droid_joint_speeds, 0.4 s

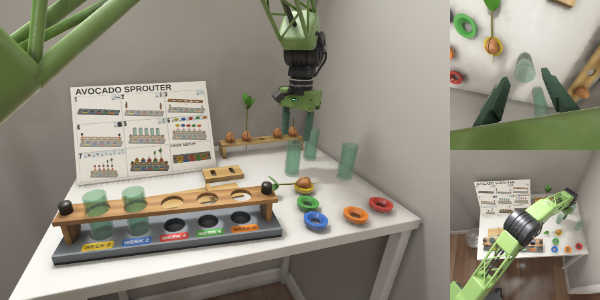R joints 1 52 72 0 56 14, 1041 -24 129, 0 0 -100, 26 97 0, 62. Torso joints 680. Base. Camera 310 -217 402, 79 47 -40, 51 -86 -1

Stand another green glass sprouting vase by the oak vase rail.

[0.00, 0.07, 0.05, 0.00, -0.11, 0.00, 0.41, 0.001, 0.000, 0.000, 0.000]
